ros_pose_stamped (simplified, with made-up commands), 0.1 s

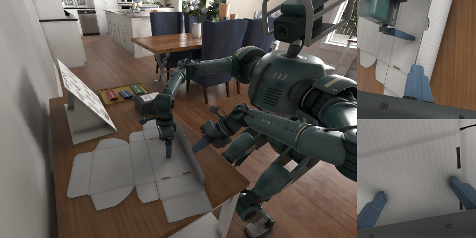R 534 -30 15, 1 0 -100, -2 -100 0, 109. L 447 94 83, 60 -28 -75, -78 0 -63, 0. Base. Camera 681 558 551, -28 -79 -55, -95 32 2
right_pose: {position: {x: 0.5341, y: -0.0304, z: 0.0148}, orientation: {x: -1.000, y: 0.010, z: -0.005, w: 0.000}}
right_gripper: {position: 0.1094}
left_pose: {position: {x: 0.4466, y: 0.0939, z: 0.0834}, orientation: {x: -0.629, y: 0.692, z: -0.327, w: 0.140}}
left_gripper: {position: 0.0000}
base: {forward: 0.0000, left: 0.0000, turn_left: 0.000}

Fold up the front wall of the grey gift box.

right_pose: {position: {x: 0.5316, y: -0.0311, z: -0.0012}, orientation: {x: -1.000, y: 0.006, z: 0.001, w: -0.001}}
right_gripper: {position: 0.1100}
left_pose: {position: {x: 0.4222, y: 0.1249, z: 0.0974}, orientation: {x: -0.662, y: 0.698, z: -0.257, w: 0.094}}
base: {forward: -0.0001, left: 0.0000, turn_left: 0.000}
